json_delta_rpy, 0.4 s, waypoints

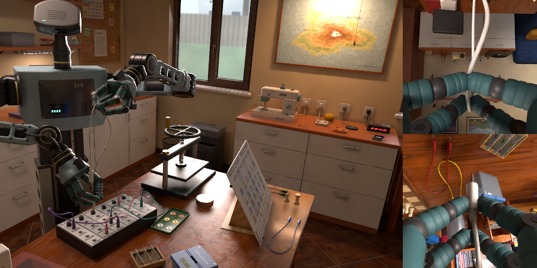R 527 -34 1018, 50 41 -76, -50 86 13, 5, tips 19 -7 131, 19 13 131, -19 5 130, -19 -5 130. L 551 -13 1287, 44 -75 -50, 86 51 0, 0, tips 19 4 110, 19 -7 110, -19 -6 129, -19 7 129. Base. Camera 1401 -274 1509, -78 54 -30, 55 83 6

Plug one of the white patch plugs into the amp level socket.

{"right": {"position": {"x": -54.5, "y": -32.0, "z": 17.3}, "rotation": {"roll": -0.1, "pitch": 0.3, "yaw": 0.1}, "grip": 0.00, "thumb": {"thumb_x": 0.1, "thumb_y": 14.8, "thumb_z": -7.8}, "index": {"index_x": 0.0, "index_y": -24.2, "index_z": -12.7}, "middle": {"middle_x": 0.0, "middle_y": -20.5, "middle_z": -12.1}, "ring": {"ring_x": 0.0, "ring_y": 20.4, "ring_z": -12.2}}, "left": {"position": {"x": -0.2, "y": -0.7, "z": 0.0}, "thumb": {"thumb_x": 0.0, "thumb_y": -14.5, "thumb_z": -13.0}, "index": {"index_x": 0.0, "index_y": 21.5, "index_z": -22.7}, "middle": {"middle_x": 0.0, "middle_y": 3.7, "middle_z": -1.5}, "ring": {"ring_x": 0.0, "ring_y": -4.0, "ring_z": -1.6}}}
